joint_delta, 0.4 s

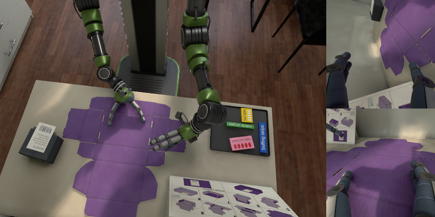R joints -23 -9 78 98 -32 -12, 531 10 17, 94 24 -25, 27 -96 7, 126, tips 0 -75 146, 12 74 147, -12 74 147. L joints 13 18 83 27 -90 -68, 657 181 145, 50 -79 -36, -20 31 -93, 126, tips 0 75 145, 12 -74 147, -12 -74 147. Torso joints 671. Base. Camera 879 194 1034, -39 -3 -92, -12 99 2

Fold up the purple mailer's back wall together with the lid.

R468450537532530474500t500500500i500500500m500499500 L505548377539568451500 B500500500
